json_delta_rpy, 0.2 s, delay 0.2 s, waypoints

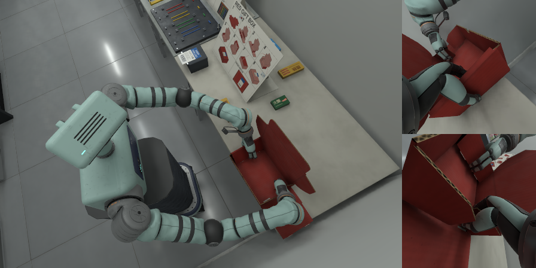R 619 -262 866, 29 0 -96, 14 99 4, 0, tips 12 34 104, 17 43 104, 7 44 104. L 544 -63 878, 0 4 -100, -20 98 4, 43, tips 13 -16 104, 18 -70 105, 3 -72 105. Base. Camera 350 -337 1859, 1 40 -92, 95 -29 -11

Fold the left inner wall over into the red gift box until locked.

{"right": {"position": {"x": 1.3, "y": -2.5, "z": -10.0}, "rotation": {"roll": -0.6, "pitch": -0.1, "yaw": 0.1}, "thumb": {"thumb_x": 5.8, "thumb_y": 31.9, "thumb_z": -18.4}, "index": {"index_x": -1.0, "index_y": -19.6, "index_z": -10.7}, "middle": {"middle_x": -2.7, "middle_y": -9.0, "middle_z": -4.1}}, "left": {"position": {"x": 0.4, "y": 8.2, "z": -4.0}, "rotation": {"roll": -4.7, "pitch": -1.0, "yaw": -0.1}, "grip": 0.36, "thumb": {"thumb_x": -0.1, "thumb_y": 0.1, "thumb_z": 0.4}, "index": {"index_x": 0.0, "index_y": 6.1, "index_z": 0.1}, "middle": {"middle_x": 0.0, "middle_y": 1.7, "middle_z": 0.0}}, "base": {"forward": 0.3, "left": 0.3, "turn_left": 0.1}}
